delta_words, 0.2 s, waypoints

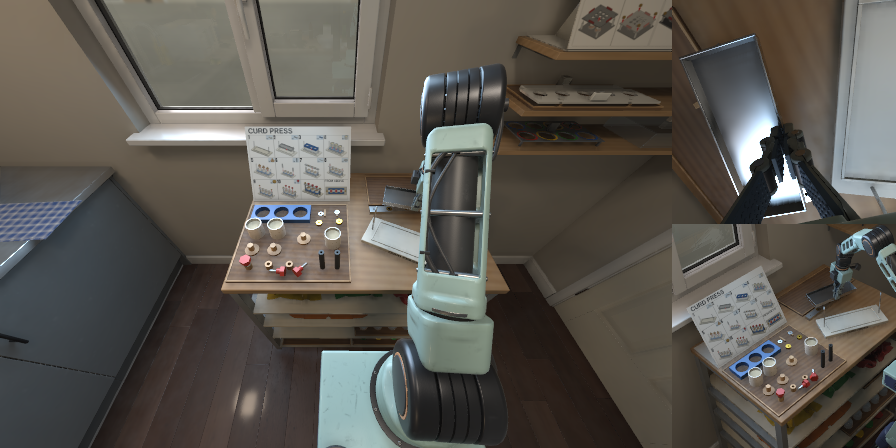R 304 601 612, 3 98 17, -24 17 -96, 3. Base. Camera 1561, 0 76 65, 100 0 0

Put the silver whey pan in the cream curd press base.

R left 29 up 3 near 99 tipnear 7 cw 13 tipleft 2 close 3 B500500500
